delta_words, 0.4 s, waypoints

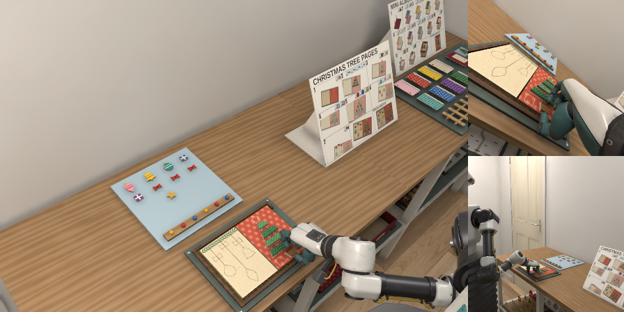R 243 987 636, -18 97 19, -66 -26 70, 14, tips 17 27 106, 17 66 108, 7 44 66, -10 42 58, -22 40 54. Base. Camera 1008, 6 71 70, 100 -9 0

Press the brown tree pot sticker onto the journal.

R left 7 up 11 away 8 close 1t500500501i500500499m500499507r500498506l501499505 B500500500
